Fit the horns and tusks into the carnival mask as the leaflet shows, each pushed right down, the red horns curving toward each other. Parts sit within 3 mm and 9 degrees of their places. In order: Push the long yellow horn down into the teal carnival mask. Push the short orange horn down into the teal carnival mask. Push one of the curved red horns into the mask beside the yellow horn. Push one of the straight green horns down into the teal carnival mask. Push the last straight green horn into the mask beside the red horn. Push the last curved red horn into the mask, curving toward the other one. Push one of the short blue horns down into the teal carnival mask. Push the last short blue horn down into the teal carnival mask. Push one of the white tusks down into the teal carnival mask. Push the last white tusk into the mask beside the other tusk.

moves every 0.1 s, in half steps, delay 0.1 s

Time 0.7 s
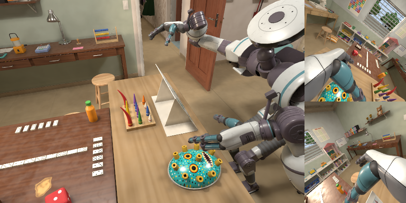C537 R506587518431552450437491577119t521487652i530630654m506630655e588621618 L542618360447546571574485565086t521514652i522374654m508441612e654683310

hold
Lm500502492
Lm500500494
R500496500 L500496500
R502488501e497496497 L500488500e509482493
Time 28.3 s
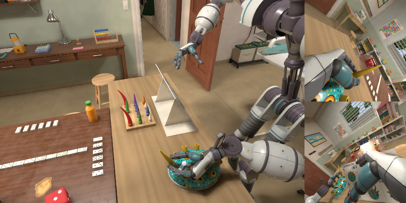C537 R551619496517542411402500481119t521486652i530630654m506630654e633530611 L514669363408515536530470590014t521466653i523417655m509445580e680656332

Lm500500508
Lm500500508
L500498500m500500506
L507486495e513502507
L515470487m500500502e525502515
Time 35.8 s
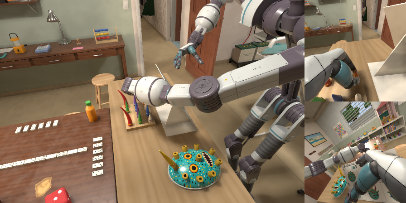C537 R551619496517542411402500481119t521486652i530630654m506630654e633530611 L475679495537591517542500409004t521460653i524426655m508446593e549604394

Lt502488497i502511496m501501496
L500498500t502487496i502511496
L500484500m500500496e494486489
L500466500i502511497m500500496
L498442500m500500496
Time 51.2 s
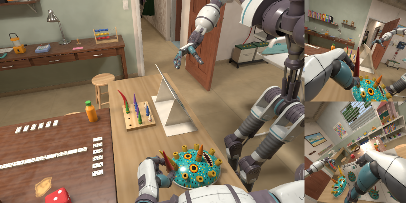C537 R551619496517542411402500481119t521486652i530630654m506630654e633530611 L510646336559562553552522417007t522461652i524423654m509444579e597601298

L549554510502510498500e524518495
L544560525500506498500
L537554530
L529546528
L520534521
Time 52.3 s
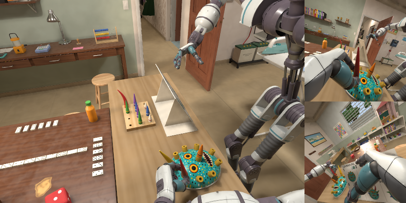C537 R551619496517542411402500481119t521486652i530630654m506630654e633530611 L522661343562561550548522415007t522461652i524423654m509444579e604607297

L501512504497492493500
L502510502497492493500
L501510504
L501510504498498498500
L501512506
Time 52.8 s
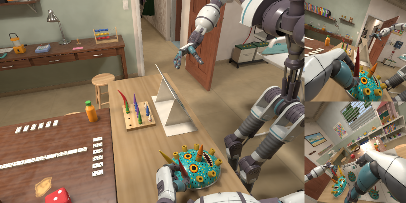C537 R551619496517542411402500481119t521486652i530630654m506630654e633530611 L522664344562559552553518417007t522461652i524423654m509444579e606609297

L501510504
L501508504
hold
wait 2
L502504502
L503510505
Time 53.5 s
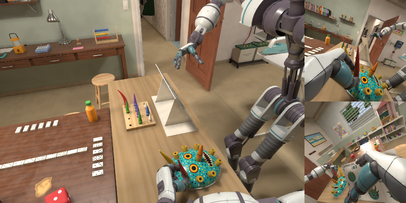C537 R551619496517542411402500481119t521486652i530630654m506630654e633530611 L522666345562559552553517417007t522461652i524423654m509444579e606609297

L503516507
L503514505t502491498i501509498
L502508502t500497499i500503499
Lt499500500i500499500
L502504502t500501500
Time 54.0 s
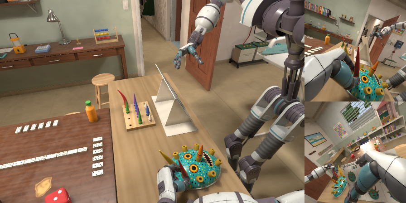C537 R551619496517542411402500481119t521486652i530630654m506630654e633530611 L523668346562559552553518417008t523462653i524423654m509444579e606611298

Li500499500
Lt500501500
Lt500503500i500497500
Lt499506500i499494500m500501504
Lt499506500i499494500m500500507
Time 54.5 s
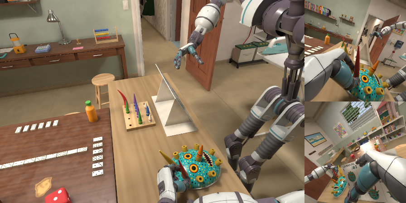C537 R551619496517542411402500481119t521486652i530630654m506630654e633530611 L523668346562559552553517417014t522466653i524419655m509444580e606611298

Li499496500m500500507
L498498498m500500507
L489490492m500499504e488488500
L477480483i500499500m500500503
L462468478m500500502
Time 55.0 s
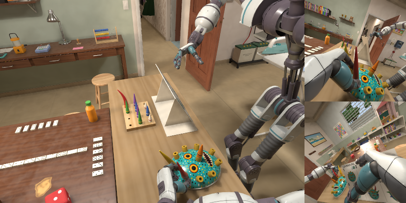C537 R551619496517542411402500481119t521486652i530630654m506630654e633530611 L521666344562559552553518417020t522470653i523414655m509444589e604609298

L453466482500498500500m500500502
L444468505498494500500m500500502
L440476532496490499500
L433480558496486499500m500501501
L426482570496482497500m500501501e464496525
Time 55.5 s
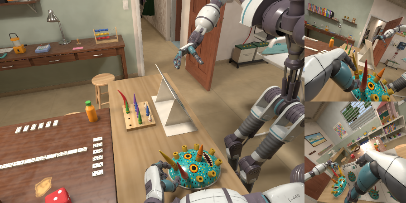C537 R551619496517542411402500481119t521486652i530630654m506630654e633530611 L508660346560559555557516420020t522470653i523414655m509445592e594607303

L421482577496480497500m500501501e462496527
L420482579496480499500e463496529
L422482580496480499500e462500533
L422482580496480499500e462498533
L422482582496480499500e462498535
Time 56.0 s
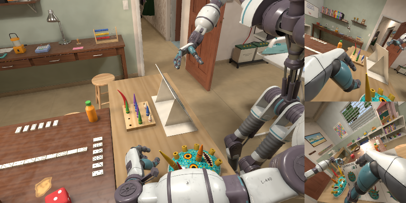C537 R551619496517542411402500481119t521486652i530630654m506630654e633530611 L485654367551559562571512431020t522470653i523414655m509446593e583606312

L424484582496480499500e464498535
L425484585496478499500e468496534
L431488588494478499500
L439492596494476499500
L445494599496476499500
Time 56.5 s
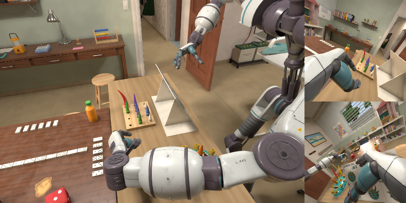C537 R551619496517542411402500481119t521486652i530630654m506630654e633530611 L468651386542561567581508442020t522470653i523414655m509446593e574605322

L452498602496476499500e485502523
L458500606494476499500e483498521
L465502607494474499500e488498518
L473508611494474499500e488502520
L481508612496474499500e488498520
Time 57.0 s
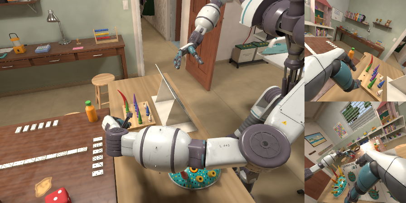C537 R551619496517542411402500481119t521486652i530630654m506630654e633530611 L454651415528563572592504461020t522470653i523414655m509446593e569605328

L486512616496474499500e483492521
L488512616494474499500e477482524
L490514614494474499500e468472528
L491516611494476499500e461462533
L493520605496478499500e457452542
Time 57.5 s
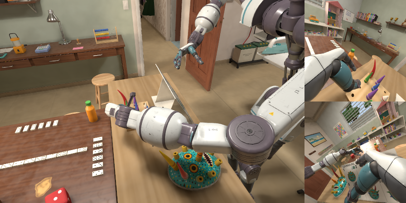C537 R551619496517542411402500481119t521486652i530630654m506630654e633530611 L450654444514565574598500481020t522470653i523414655m509446593e561600336

L495536583496482499500e462462545
L498550559496486501500
L499574533
L499586514500496500500
L500578502
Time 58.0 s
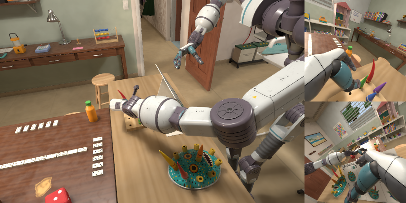C537 R551619497517542411402500481119t521486652i530630654m506630654e633530611 L448666457507567574600500491020t522470653i523414655m509446593e557602347

L500554500
L500524500
hold
hold
L498500500
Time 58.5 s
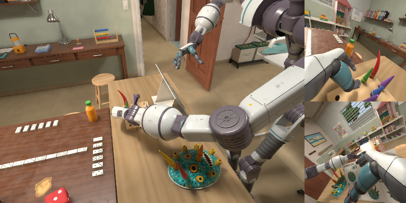C537 R551619496517542411402500481119t521486652i530630654m506630654e633530611 L448676457507567574600500491020t522470653i523414655m509446593e558607350

hold
hold
L501504513
L505512526e492496519
L509522547
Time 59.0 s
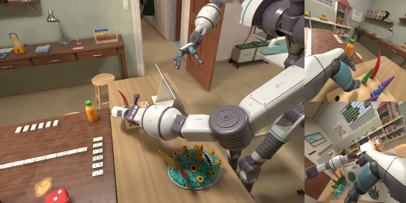C537 R551619496517542411402500481119t521486652i530630654m506630654e633530611 L448676459507567574600500491020t522470653i523414655m509446593e558608352

L507526557
L509530557
L506528542i500501500
L501526523t500497500i500504500
L500528508
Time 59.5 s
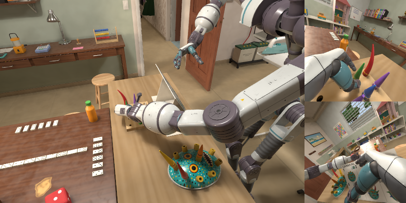C537 R551619497517542411402500481119t521486652i530630654m506630654e633530611 L450683471507567574600500491019t522470653i523414655m509446593e556611361

L502518502t500497500i500504500
L500506500t500497500i500504500
hold
Lt499496500i500504500
Li500504500
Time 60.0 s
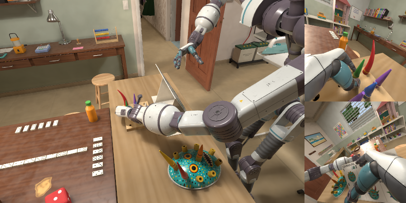C537 R551619496517542411402500481119t521486652i530630654m506630654e633530611 L450686471507567574600500491011t522465653i523421655m509446593e557613363

Li501505500
Lt500499500i500502499
Lt501494499i501507498m500500497
Lt502488497i502511496m500501496
L500498500t502487496i502512496
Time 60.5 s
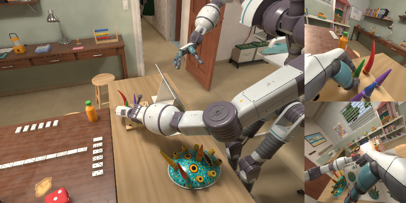C537 R551619496517542411402500481119t521486652i530630654m506630654e633530611 L450686471507567574600500491009t521463653i524423655m509446591e557613363

L500484500t502486496i502513496m500500496
L500466500m500500496e483464482
L498448500m500500496e477446475
L501444496498500500500t501487497m500500496e477438473
L507452485496496499500e485446464
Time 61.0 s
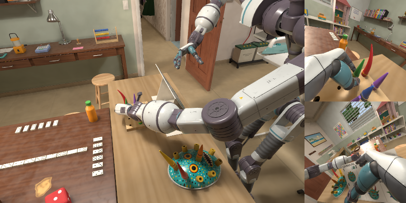C537 R551619496517542411402500481119t521486652i530630654m506630654e633530611 L450678471506567574600500492007t522462653i524424654m509446584e553603358

L512464474494494501500m500500496e501470455
L518474465492492500500e519508447
L520472453490486500500m500499497e541544439
L520466441487482501500e550550435
L525464430485480501500
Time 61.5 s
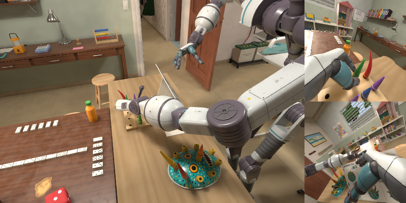C537 R551619497517542411402500481119t521486652i530630654m506630654e633530611 L453670463500572570600500500007t521462653i524423654m509445580e560606344

L531458419481476502500
L540454408479474502500
L548458406477472501500e544498425
L558466408478472499500e541490429
L569474414480474500500e542492435
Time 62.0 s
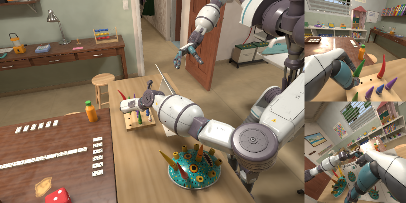C537 R551619496517542411402500481119t521486652i530630654m506630654e633530611 L463660440484582555597503523008t521462653i524423654m509445579e573609326

L578484420480478500500e546496438
L586494428482480500500e546500444
L595504436482482498500e547504449
L602514442484482499500e548506455
L603518448486484499500e549508459
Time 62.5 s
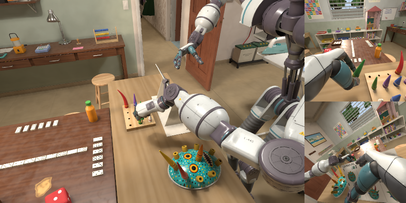C537 R551619496517542411402500481119t521486652i530630654m506630654e633530611 L486657419473589537590510543008t521462653i524423654m509445579e586610312

L604520450486486497500e551510462
L604520450486486497500e550510465
L604520450486486497500e550508467
L604522450486486499500t503487497i502512497m500499499e549510469
L602520450486486499500e548510473
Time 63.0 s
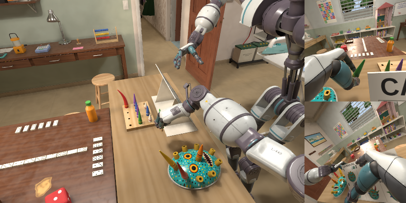C537 R551619496517542411402500481119t521486652i530630654m506630654e633530611 L510660407468592525584515553008t521462653i524423654m509445579e600612303

L595524454486486497500e546510477
L575520463488488498500e536506483
L555526471493492496500e529506488
L534532476e525504487
L516530483
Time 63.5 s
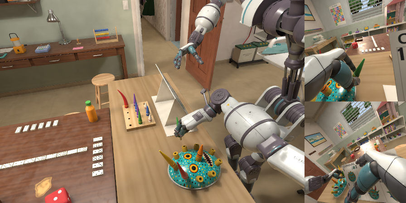C537 R551619496517542411402500481119t521486652i530630654m506630654e633530611 L529665397466593514578519560008t522462653i524423655m509444579e610614298

L504518491
hold
hold
hold
hold
L503504496502500500500
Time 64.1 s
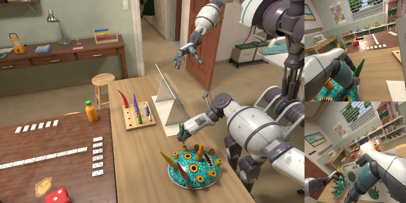C537 R551619496517542411402500481119t521486652i530630654m506630654e633530611 L530668395467593514578519559008t522462653i524423655m509444579e611614297

L504508491
L504512489502500500500
L502512492
L501510494
L501510494
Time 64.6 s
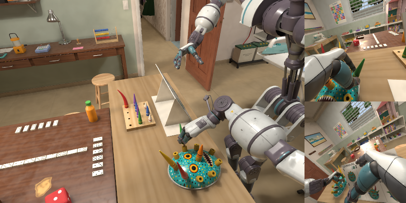C537 R551619496517542411402500481119t521486652i530630654m506630654e633530611 L531671393467593515578518560008t522462653i524423655m509444579e614614296

hold
hold
hold
L501506496
L501512494
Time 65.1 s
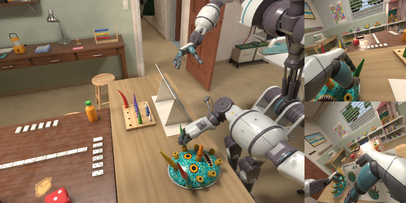C537 R551619496517542411402500481119t521486652i530630654m506630654e633530611 L531672393467593515578518560008t522462653i524423655m509444579e615614295

L504514493
L504512493t501491497i501510497
L503508495t500497499i500503499
Lt500501500i500499500
L500504498
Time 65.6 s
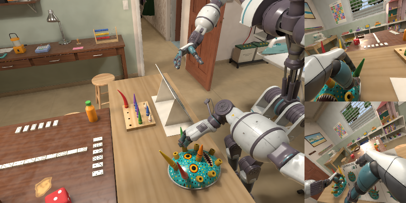C537 R551619497517542411402500481119t521486652i530630654m506630654e633530611 L532674391467593515578518560009t523463653i524422655m509444579e616614295

Lt500501500
Lt500501500i500499500
Lt500503500i500497500
Lt499507500i499492500m500501504
Li499494500m500502508
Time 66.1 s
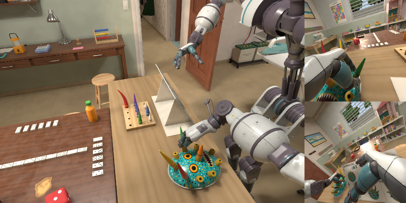C537 R551619496517542411402500481119t521486652i530630654m506630654e633530611 L532675391467593515578518560018t522468653i523416655m509445581e616614295

Lt499504500m500502509
Lm500500509
hold
L500498502m500500503
L498486508m500500502e489494502
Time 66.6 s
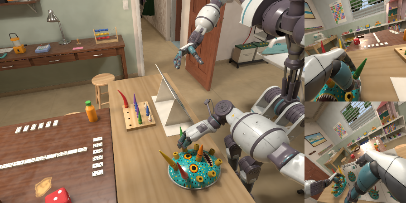C537 R551619496517542411402500481119t521486652i530630654m506630654e633530611 L531675391467593515578518560020t521471653i523414655m509446591e616614295

L494470517e478494506
L490446531e467496513
L483432541500502500500e455498521
L467426550502510498500e447488520
L454438552505518497500e450480516
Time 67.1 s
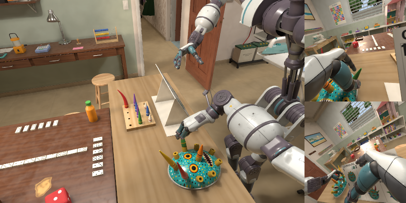C537 R551619496517542411402500481119t521486652i530630654m506630654e633530611 L528661399467593516580518558021t521471653i523414655m509446592e607612298

L441454549507526495500e458472508
L432470543509530496500e467466501
L426482540511534494500e470464498
L424486541511538494500e469464500
L424494543511538494500e468470506
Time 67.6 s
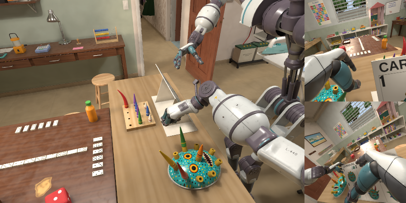C537 R551619496517542411402500481119t521486652i530630654m506630654e633530611 L511654411478593530593510535021t521471653i523414655m509446592e597605300

L422500543511538496500e467474512
L424512543513536495500e464478517
L422522543513536495500e459482522
L422534543513538495500e453484531
L422544543511538496500e447484538
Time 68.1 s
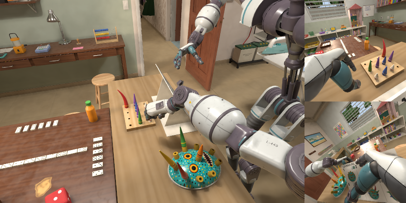C537 R551619496517542411402500481119t521486652i530630654m506630654e633530611 L492657423495590542600503504021t521471653i523414655m509446592e586599305

L422554543511536496500e439482549
L424560543511534494500e432478559
L431558539511532496500e436476562
L438550532511528498500
L450544524509522498500
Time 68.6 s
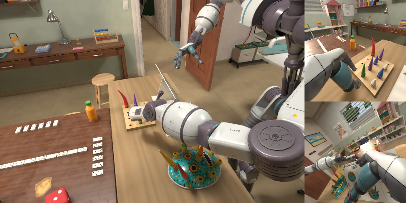C537 R551619496517542411402500481119t521486652i530630654m506630654e633530611 L473672434514586549596500472021t521471653i523414655m509446592e569593320

L459534520506516499500
L473524513504510499500
L487514505
hold
L500500500500500502500
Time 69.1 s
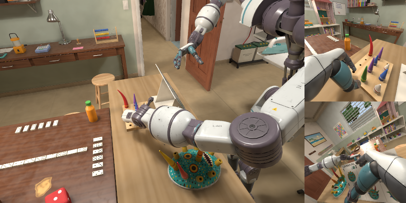C537 R551619496517542411402500481119t521486652i530630654m506630654e633530611 L469675436518585550594500466021t521471653i523414655m509446592e565597328

hold
hold
L506510511
L511522525
L518534541e489510522
